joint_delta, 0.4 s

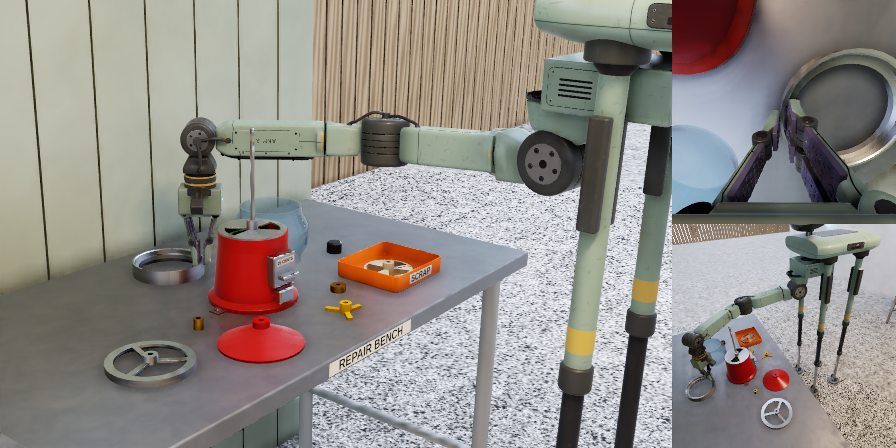R joints 6 86 -86 47 -96 90 -90, 887 200 37, 1 0 -100, 76 65 1, 7. Torso joints 612. Base. Camera -368 1381 645, 58 -76 -30, -79 -62 2

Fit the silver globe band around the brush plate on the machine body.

R504536512510518537482493 B500500500
